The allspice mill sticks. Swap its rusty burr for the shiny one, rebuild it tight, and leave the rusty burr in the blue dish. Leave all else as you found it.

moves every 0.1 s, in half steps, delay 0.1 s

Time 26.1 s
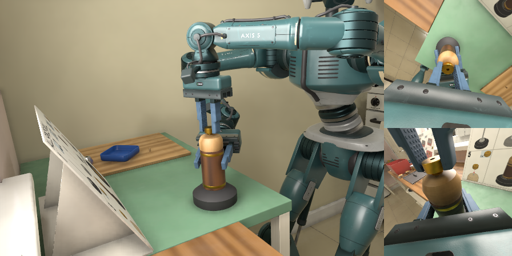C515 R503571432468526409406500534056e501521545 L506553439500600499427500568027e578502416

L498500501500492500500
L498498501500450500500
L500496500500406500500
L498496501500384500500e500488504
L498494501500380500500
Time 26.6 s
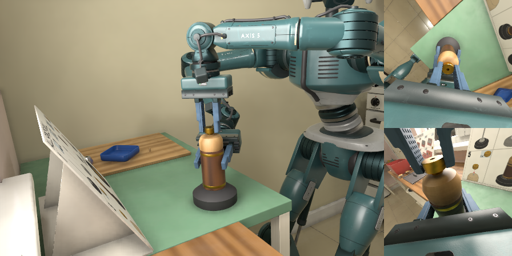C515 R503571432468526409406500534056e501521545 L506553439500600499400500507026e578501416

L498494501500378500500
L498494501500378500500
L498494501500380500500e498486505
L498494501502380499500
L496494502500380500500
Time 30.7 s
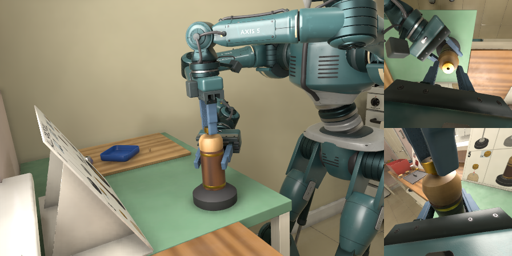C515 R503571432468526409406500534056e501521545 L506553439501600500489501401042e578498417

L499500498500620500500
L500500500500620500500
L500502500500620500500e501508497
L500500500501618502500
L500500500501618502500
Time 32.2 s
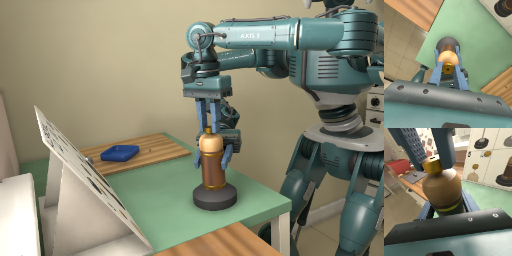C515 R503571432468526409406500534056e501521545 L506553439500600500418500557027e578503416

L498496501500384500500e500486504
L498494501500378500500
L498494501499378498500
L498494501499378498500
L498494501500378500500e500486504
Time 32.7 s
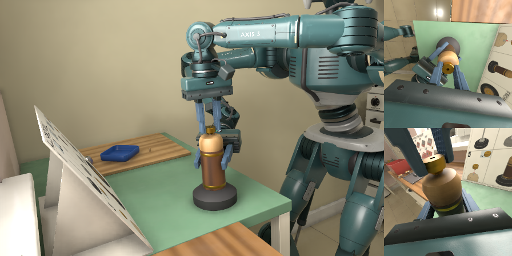C515 R503571432468526409406500534056e501521545 L506553439500600500412500453027e578501416

L498494501500378500500
L498494501500380500500
L498494501500378500500e500486504
L496494502500378500500
L496494500500378500500
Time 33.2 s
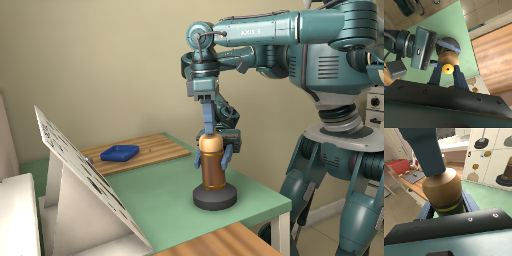C515 R503571432468526409406500534056e501521545 L507553439501600500516500401027e578498417

L496494500500380500500e503484505
L497494499500378500500
L497494499498378501500
L497494499498378501500e503482505
L497494499498380501500
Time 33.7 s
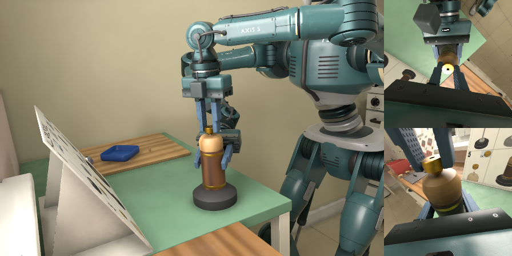C515 R503571432468526409406500534056e501521545 L506552439500600501596500471027e579495418

L497494499498378501500
L497494499500378500500e502482508
L497494499500380500500
L497494499499378498500
L497494499499386498500e500480513
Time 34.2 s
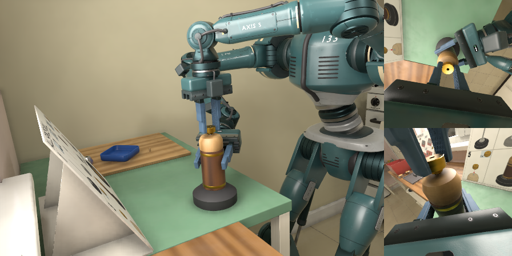C515 R503571432468526409406500534056e501521545 L506552439500600500568500573027e579491419

L498494501500428500500
L498494501500472500500
hold
hold
L498494501500500500515
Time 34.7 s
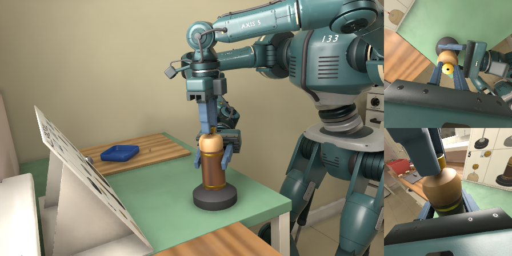C515 R503571432468526409406500534056e501521545 L506552439500600500551500586027e579489420

hold
L500496500
hold
L502502499500508500500
L500502500500550500500
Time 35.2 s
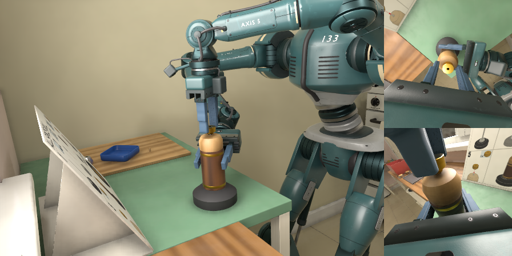C515 R503571432468526409406500534056e501521545 L506552439500600500552500585042e579489421

L500504500501596502500
L500504500501616502500e500514491
L502504499500618500500
L500502500500620500500
L500502500500620500500e497514495
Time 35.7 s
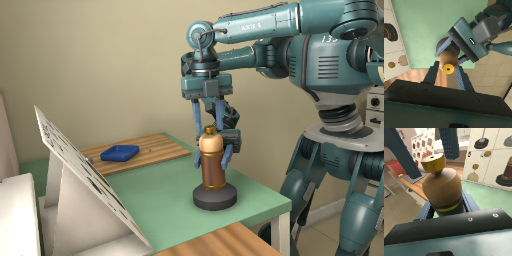C515 R503571432468526409406500534056e501521545 L506553439500600501599500489042e579494418

L499500498500620500500
L500500500500618500500
L500500500500620500500e501510497
L500500500501620502500
L500500500500620500500
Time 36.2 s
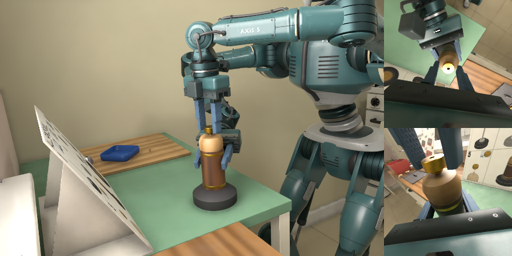C515 R503571432468526409406500534056e501521545 L506552439500600500533500406042e578497417

L502502499500620500500e499508498
L500500500500620500500
L500498500500620500500
L500500500500620500500e499508498
L500500500501620502500
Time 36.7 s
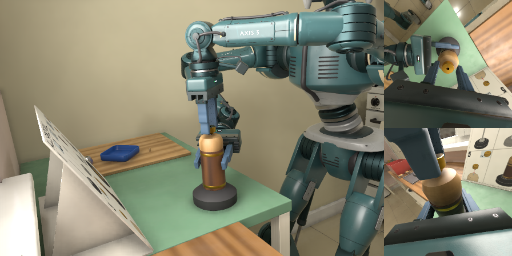C515 R503571432468526409406500533056e501521545 L506552439501600500430500429042e578500417

L500500500501620502500e501502497
L500502500500620500500
L498500501500620500500
L500500500500620500500
L500500500500620500500e502502499
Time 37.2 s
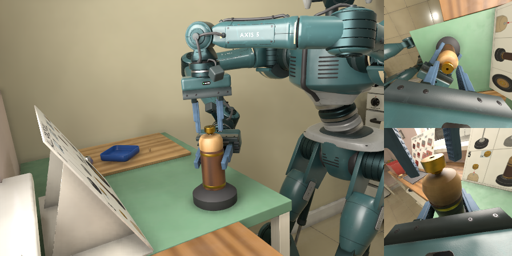C515 R503571432468526409406500534056e501521545 L506552439500600500405500533042e578502416

L500500500501612502470
L500500500501568502500
L499500498500524500500
hold
L498500501500492500500
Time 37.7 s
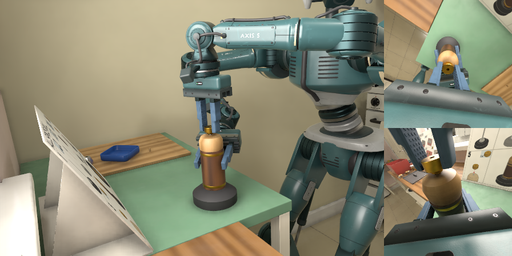C515 R503571432468526409406500534056e501521545 L506552439500600500428500569027e578503416

L500498500498448501500
L500496500498404501500e501490502
L498496501500384500500
L498494501500382500500e498488505
L498494501500380500500
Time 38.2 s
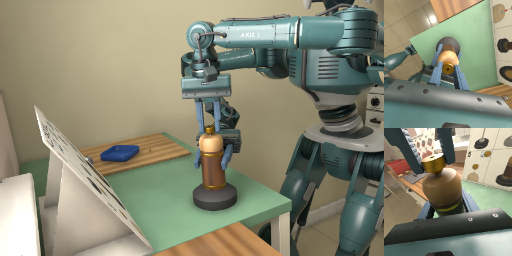C515 R503571432468526409406500534056e501521545 L506552439500600499401500484027e578501416

L498494501500380500500
L498494501500380500500e498486505
L498494501500378500500
L498494501500380500500
L498494501502380499500e500488504
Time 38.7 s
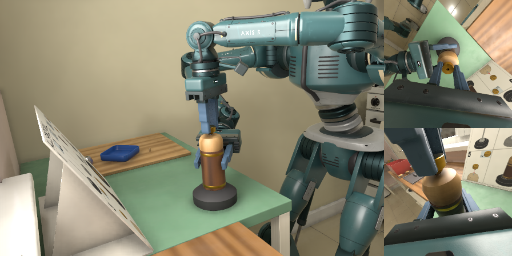C515 R503571432468526409406500534056e501521545 L507552439500600500461500408027e578499416

L496494502500378500500
L496494502500380500500e501484506
L497494499500380500500
L497494499500382500500
L497494499500382500500e503484505
